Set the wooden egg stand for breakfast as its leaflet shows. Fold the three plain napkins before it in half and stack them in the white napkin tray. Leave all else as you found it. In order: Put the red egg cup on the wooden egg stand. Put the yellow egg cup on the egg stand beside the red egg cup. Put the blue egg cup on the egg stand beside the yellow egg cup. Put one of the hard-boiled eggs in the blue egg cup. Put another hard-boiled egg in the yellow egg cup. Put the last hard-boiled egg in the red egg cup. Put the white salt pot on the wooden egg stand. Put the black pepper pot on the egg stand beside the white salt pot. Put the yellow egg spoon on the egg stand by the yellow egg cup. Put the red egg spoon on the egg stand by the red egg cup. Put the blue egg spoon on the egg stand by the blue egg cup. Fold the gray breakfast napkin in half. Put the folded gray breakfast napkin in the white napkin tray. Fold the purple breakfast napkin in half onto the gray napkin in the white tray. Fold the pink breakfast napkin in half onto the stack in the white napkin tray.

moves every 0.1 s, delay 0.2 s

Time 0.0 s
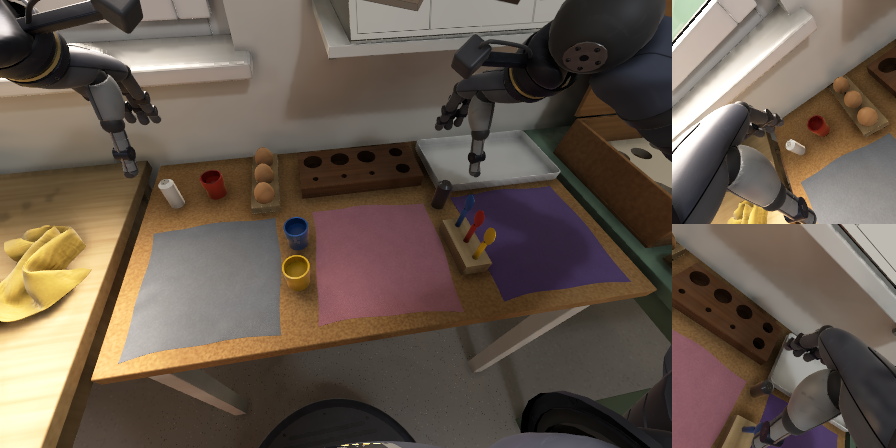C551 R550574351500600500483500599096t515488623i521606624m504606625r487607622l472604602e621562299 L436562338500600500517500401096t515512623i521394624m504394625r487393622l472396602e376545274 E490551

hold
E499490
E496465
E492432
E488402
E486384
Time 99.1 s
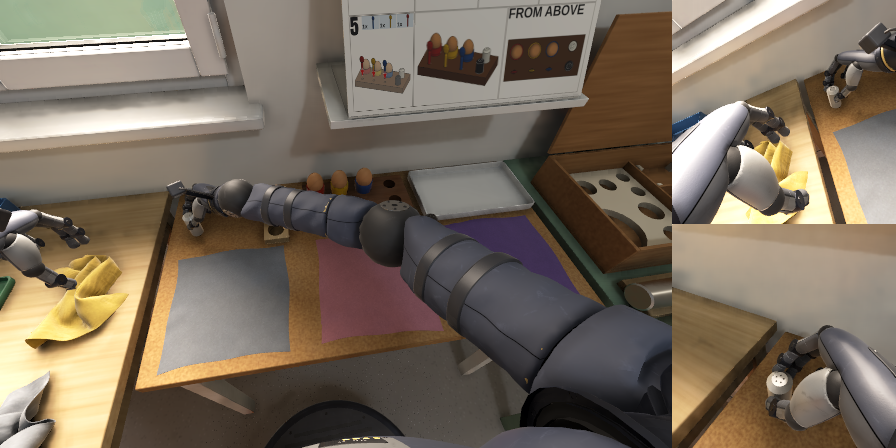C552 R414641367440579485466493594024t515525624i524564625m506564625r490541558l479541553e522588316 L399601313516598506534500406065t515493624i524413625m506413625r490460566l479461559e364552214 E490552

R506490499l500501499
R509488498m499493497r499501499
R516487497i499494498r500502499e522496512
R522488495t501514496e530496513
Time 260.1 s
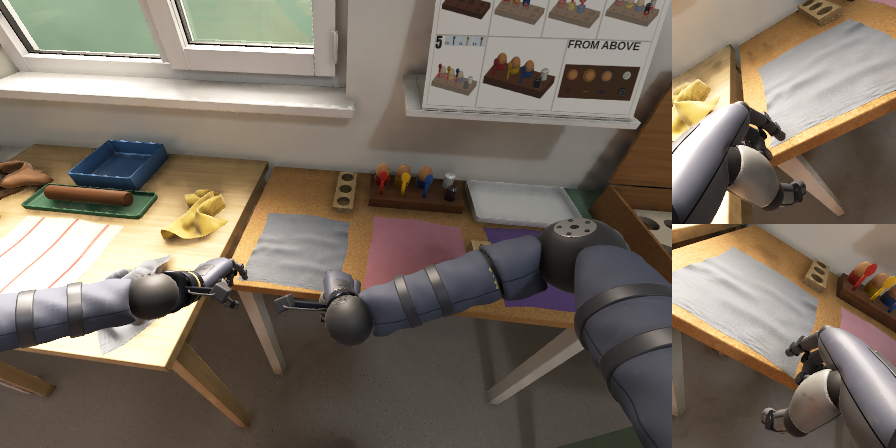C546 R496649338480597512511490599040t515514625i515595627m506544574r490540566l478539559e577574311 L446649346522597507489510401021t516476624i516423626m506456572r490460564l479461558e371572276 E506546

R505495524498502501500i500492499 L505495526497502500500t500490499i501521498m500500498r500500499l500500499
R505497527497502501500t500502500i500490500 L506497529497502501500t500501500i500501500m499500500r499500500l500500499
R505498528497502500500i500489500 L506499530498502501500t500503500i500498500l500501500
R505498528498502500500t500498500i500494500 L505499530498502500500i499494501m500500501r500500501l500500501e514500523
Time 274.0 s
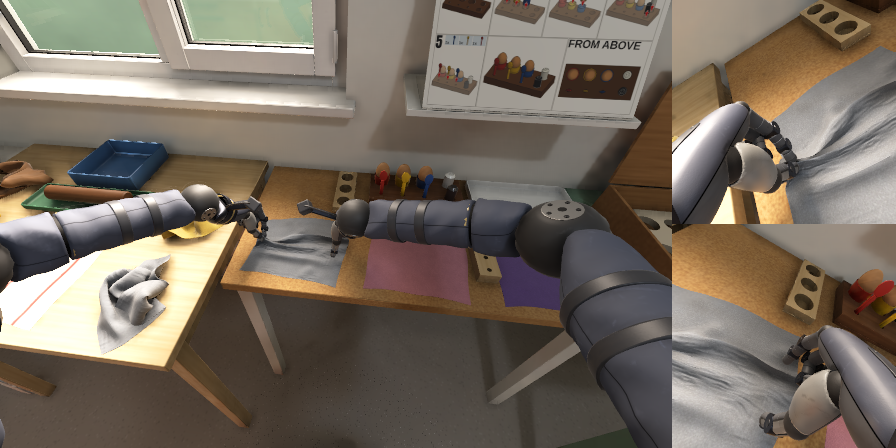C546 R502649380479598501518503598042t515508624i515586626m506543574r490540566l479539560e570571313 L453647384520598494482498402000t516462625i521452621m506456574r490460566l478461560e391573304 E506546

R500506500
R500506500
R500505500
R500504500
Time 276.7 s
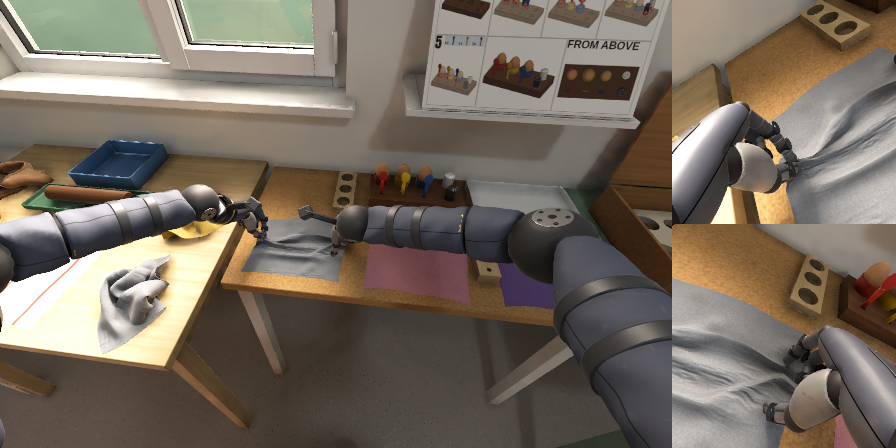C545 R502653381479598501518503598029t517521624i515586625m506543574r490540566l479539560e569573313 L453647385520598494482498402000t516462625i521452621m506456574r490460566l478461560e391573304 E506546

Rt501511500i504490500
R498504499i504491501
Ri504492501
Ri504492501
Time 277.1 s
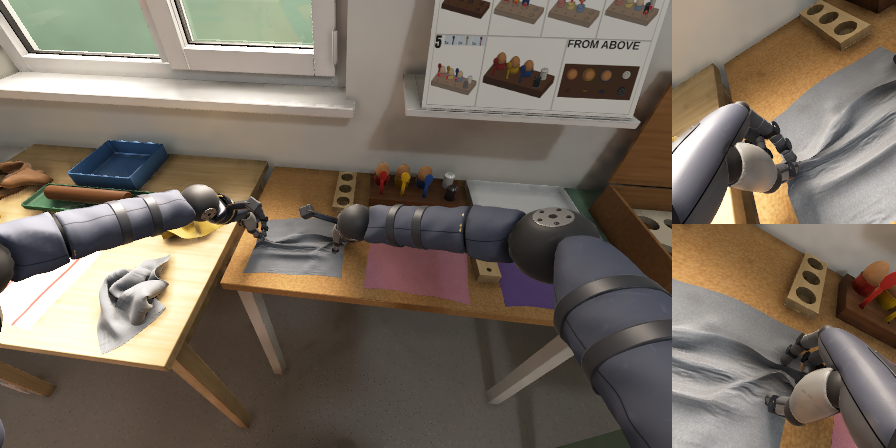C546 R503653381479598501519503598016t518531624i519582625m506543574r490540566l479539560e568573313 L453647385520598494482498402000t516462625i521452621m506456574r490460566l478461560e391573304 E506546

Ri503491500
Ri502489499
Ri501489498
hold
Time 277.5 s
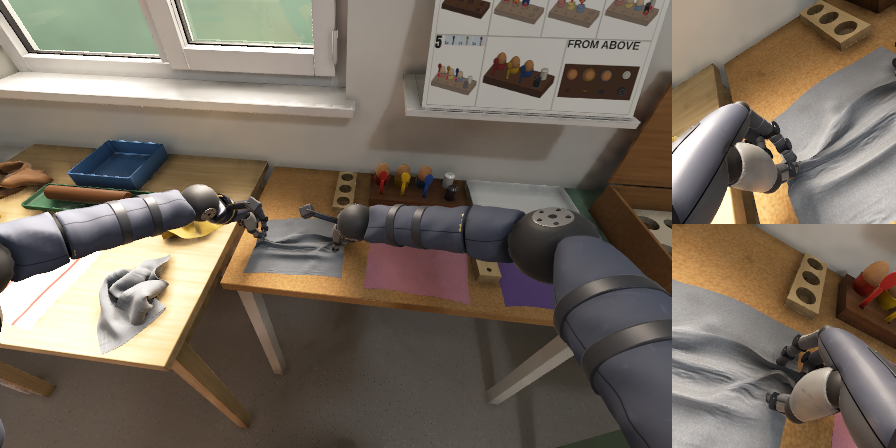C546 R502653381479598501519503598013t518532624i524576626m506543574r490540566l479539560e568573313 L453647385520598494482498402000t516462625i521452621m506456574r490460566l478461560e391573304 E506546

hold
Ri500497500
Rt499497501
Rt499496501
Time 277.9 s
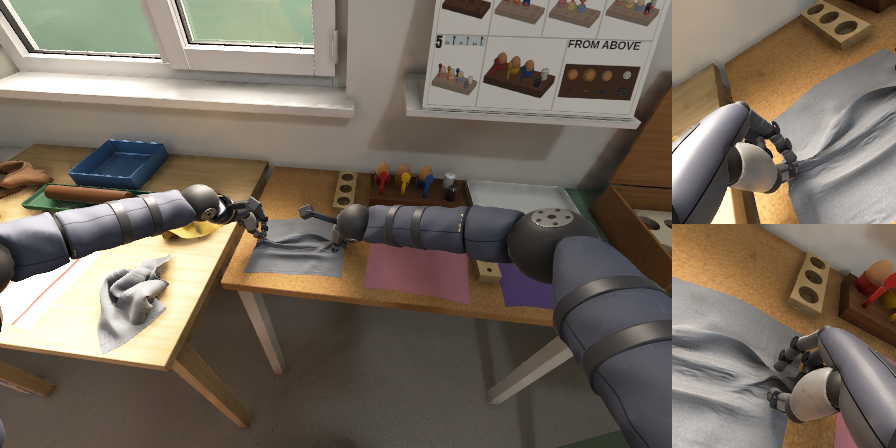C545 R502653380479598500518504598006t517534624i524568625m506543574r490540566l479539560e568573313 L453647385520598494482498402000t516462625i521452621m506456574r490460566l478461560e391573304 E506546

Rt501512498i499495500
Rt501515497i498495500
hold
hold
hold
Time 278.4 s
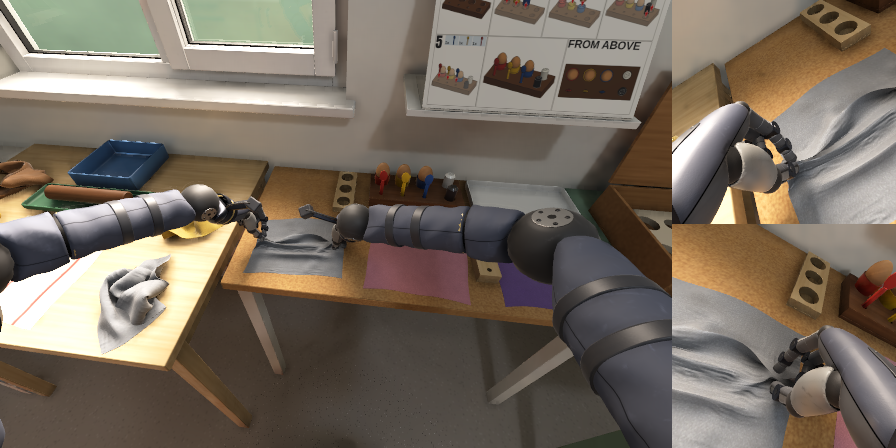C546 R502653381479598500518504598000t518546622i523566625m506543574r490540566l479539560e568573313 L453647385520598494482498402000t516462625i521452621m506456574r490460566l478461560e391573304 E506546

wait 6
R501502499
R501501499
R501499499
R501496499500500500500
R500493499
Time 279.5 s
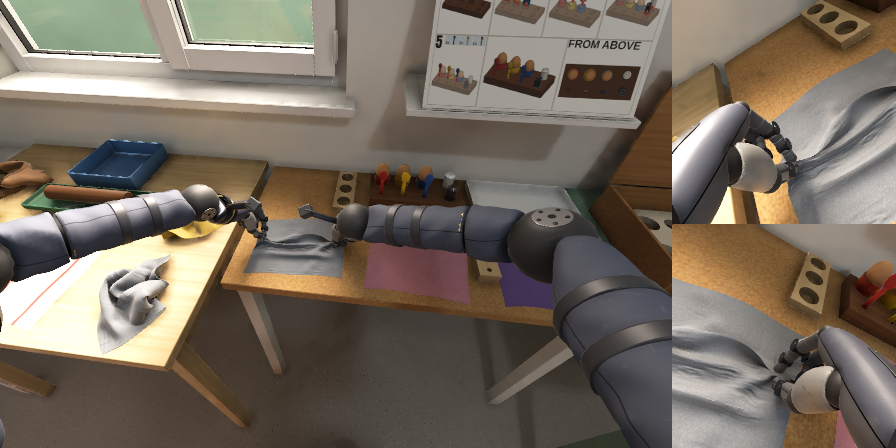C546 R502653380479598500518504598000t518547622i522565625m506543574r490540566l479539560e569573313 L453647384520598494482498402000t516462625i521452621m506456574r490460566l478461560e391573304 E506546

R500492499501500500500
R500492500
R500492500
R500493500
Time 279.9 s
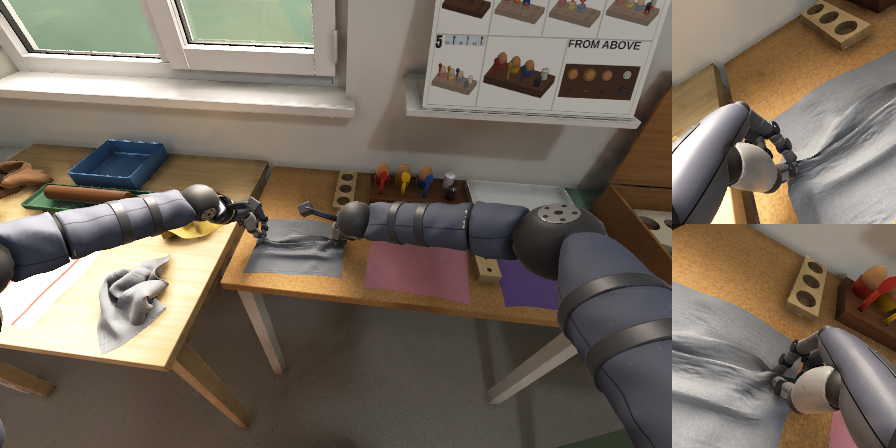C546 R502650380479598501518503598000t518548622i522564625m506543574r490540566l479539560e570571313 L453647384520598494482498402000t516462625i521452621m506456574r490460566l478461560e391573304 E506546

R501494500501500500500
R501495500
hold
R500499499
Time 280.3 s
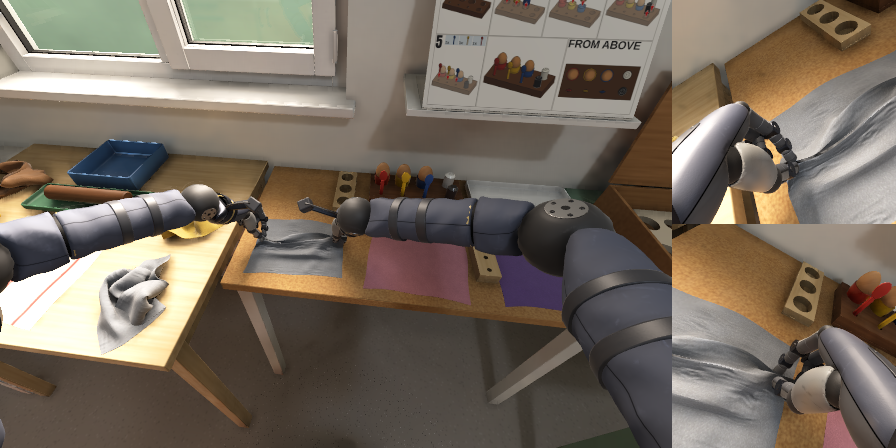C546 R502647380479598502518502598000t518548622i522563625m506543574r490540566l479539560e571569313 L453647384520598494482498402000t516462625i521452621m506456574r490460566l478461560e391573304 E506546

hold
R500499500
hold
hold
hold
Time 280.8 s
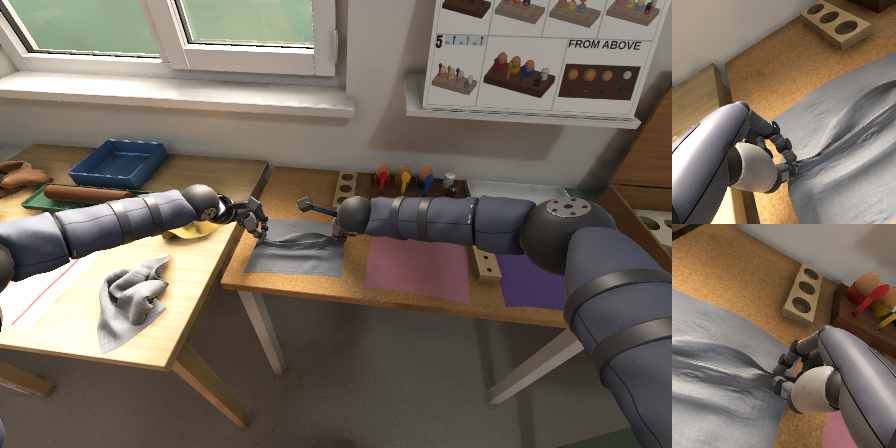C546 R502646380479598501518502598000t518548621i522563625m506543574r490540566l479539560e571569313 L453647384520598494482498402000t516462625i521452621m506456574r490460566l478461560e391573304 E506546

Rt502504499i500495500
Rt502501500
Rt501499500i499494499
Rt501499500i499492498
Ri499492498
Ri499492498
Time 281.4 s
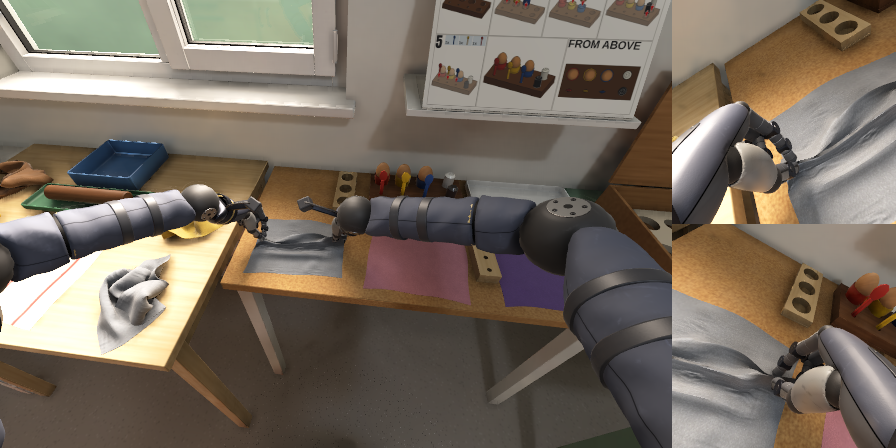C546 R502646380479598501518502598000t518546622i522560625m506543574r490540566l479539560e571569313 L453647384520598494482498402000t516462625i521452621m506456574r490460566l478461560e391573304 E506546

Ri499491498
hold
R500500500i499491497
hold
hold
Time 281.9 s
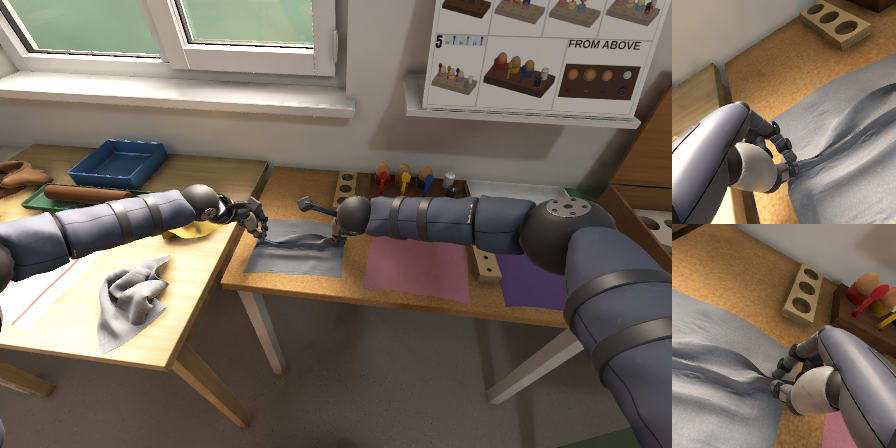C546 R502646380479598501518502598000t518543623i521557626m506543574r490540566l479539560e571569313 L453647384520598494482498402000t516462625i521452621m506456574r490460566l478461560e391573304 E506546

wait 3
R500499500 L500498500
R500497500 L500496500
R500494499501500499500 L500495500
R501492499501499499500 L500493500501499500500
R501490499501499500500 L500490500
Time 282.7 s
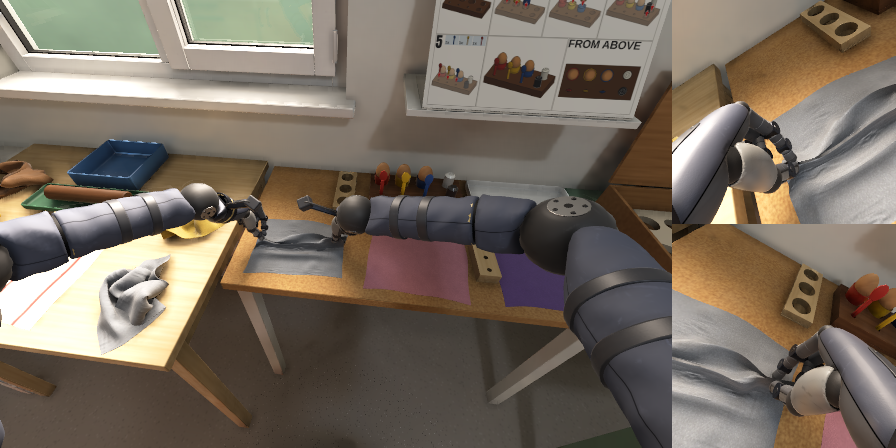C546 R502645380479598502518502598000t518543623i521557626m506543574r490540566l479539560e571568313 L453645384520598494482498402000t516462625i521452621m506456574r490460566l478461560e391572304 E506546

R501487499501499500500 L499487500501499499500
R501485499501498500500 L499486501502498499500e496492498
R500485499502498500500 L499485501502498500500
R501485499 L500485500
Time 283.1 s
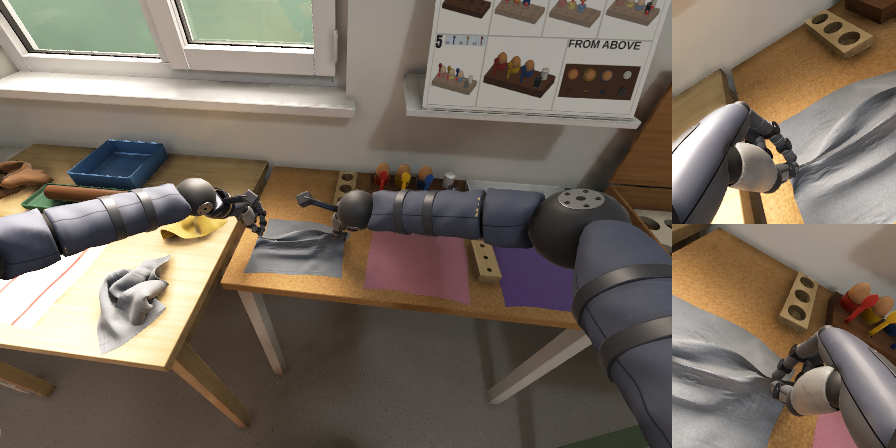C546 R502640380479598503516500599000t518543623i521557626m506543574r490540566l479539560e573565313 L452640385521598497484500401000t516462625i521452621m506456574r490460566l478461560e389570303 E506546

R501485498501499500500 L500485500501499500500
R500485499501498500500 L499485501502498500500
R500485498502498500500 L499485500502498500500
R501485498 L500485500
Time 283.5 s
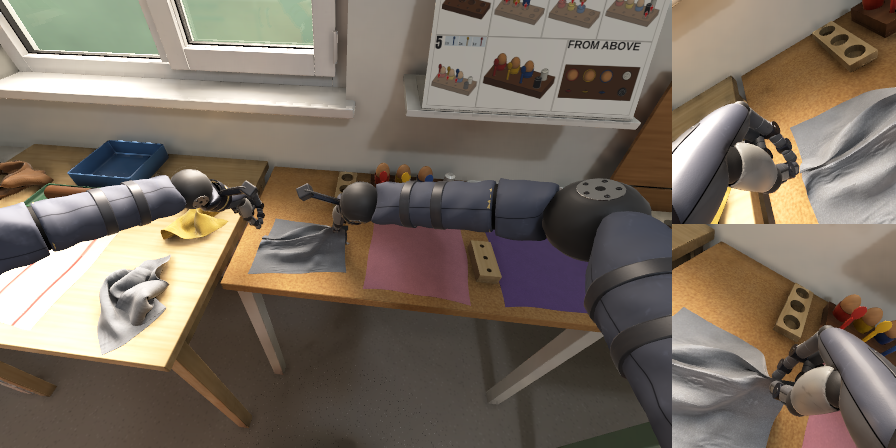C546 R502634379479598505514498599000t518543623i521557626m506543574r490540566l479539560e575561313 L452634385521598499486502401000t516462625i521452621m506456574r490460566l478461560e387568302 E506546

R501485498502499499500 L500485499502499499500
R500486497502498499500 L499485498502498499500
R500487495502498500500 L499486496502499500500
R500487494503499500500 L500487495503500500500
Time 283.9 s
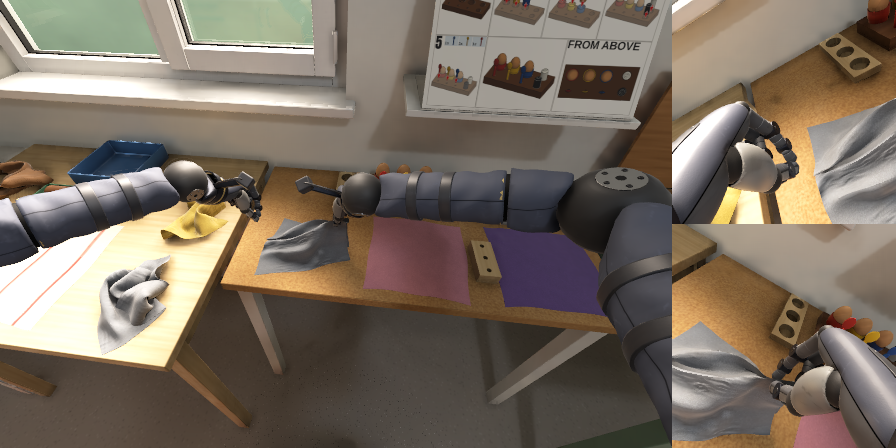C546 R502627378480598508511495599000t518543623i521557626m506543574r490540566l479539560e578558313 L452627385522598503489505401000t516462625i521452621m506456574r490460566l478461560e385566300 E506546

R500488492503500500500 L499488492504499500500
R499489490503500500500 L499489490504499500500
R498489489504500499500 L499490489503500499500
R499489489504500499500 L499490489504501499500
